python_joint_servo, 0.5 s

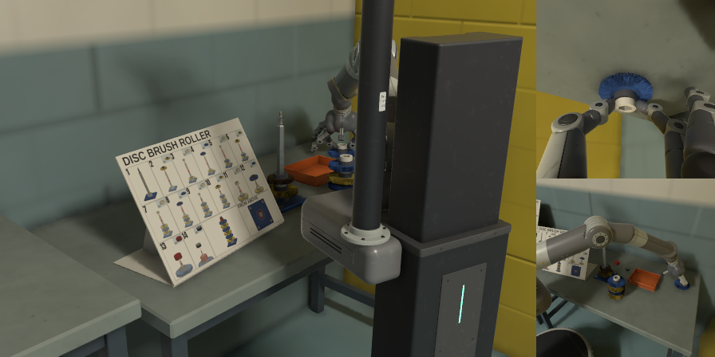R joints 31 63 11 55 -37 36 -69, 832 -415 40, 43 -33 -84, 63 78 1, 31, tips 0 -29 176, 30 103 173, 0 26 178, -30 102 173. Torso joints 638. Base. Camera -873 792 651, 83 -44 -34, -47 -88 0
arm.servo_j([0.545, 1.107, 0.183, 0.964, -0.645, 0.633, -1.211])
arm.gripper.move(0.031)
arm.move_thumb(0.000, -0.029, 0.176)
arm.move_index(0.030, 0.103, 0.173)
arm.move_middle(0.000, 0.026, 0.178)
arm.move_ring(-0.030, 0.102, 0.173)
torso.move(0.638)
base.move(0.000, 0.000, 0.000)

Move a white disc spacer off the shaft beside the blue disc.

arm.servo_j([0.545, 1.105, 0.182, 0.970, -0.645, 0.630, -1.209])
arm.gripper.move(0.035)
arm.move_thumb(0.000, -0.031, 0.176)
arm.move_index(0.030, 0.102, 0.173)
arm.move_middle(0.000, 0.028, 0.178)
arm.move_ring(-0.030, 0.101, 0.173)
